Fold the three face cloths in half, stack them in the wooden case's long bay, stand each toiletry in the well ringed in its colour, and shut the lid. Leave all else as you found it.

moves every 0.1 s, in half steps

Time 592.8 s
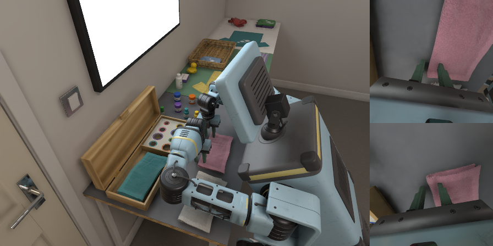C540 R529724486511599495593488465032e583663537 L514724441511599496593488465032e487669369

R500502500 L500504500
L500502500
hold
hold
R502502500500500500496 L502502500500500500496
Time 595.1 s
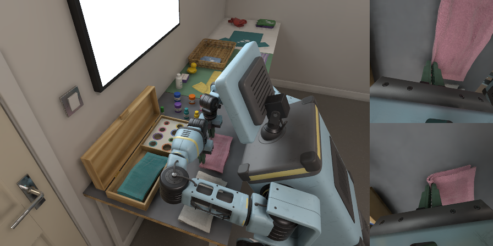C540 R531723485511599496593488465004e584663537 L517724440511599496593488465004e487668369

R504496499500500500500 L504496499
R506488499 L506486499
R508478499500500502500 L506476497500500502500
R508468497 L506466497501500504500
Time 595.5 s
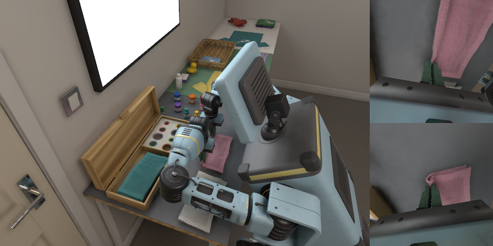C540 R533720485510599496593489465004e585663538 L518721440510599496593489465004e487667369

R506462497501500504500 L506460499501500504500
R506458499 L504458499501500504500
R506454499501500504500 L504456499501500504500
R506452497501500504500 L506452497501500504500
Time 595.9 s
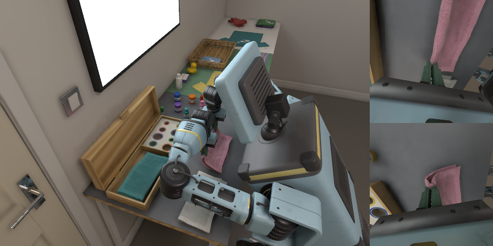C540 R534710485507600497593492464004e587659538 L519711440507600497593492465004e488662369

R507448495503498504500e510472499 L506448497501500504500
R506446497503498506500e510472497 L504444497501500506500
R506446497503500506500e510474497 L504444497503500506500
R504446497501500506500 L502446498503500506500
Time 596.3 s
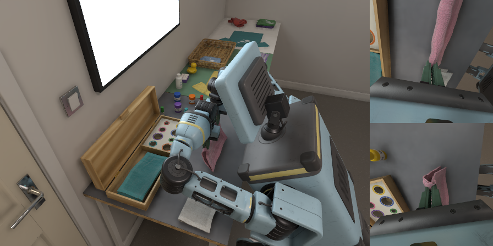C540 R535699484503600499594497465004e589654537 L520699439503600499593497465004e489655369

R500450496503500506500 L498450498503500508500e509462495
R495454495503500506500 L495454495503500508500e509462493
R479456491503500508500 L479454489503500508500
R462456483503500510500 L462456483503500508500
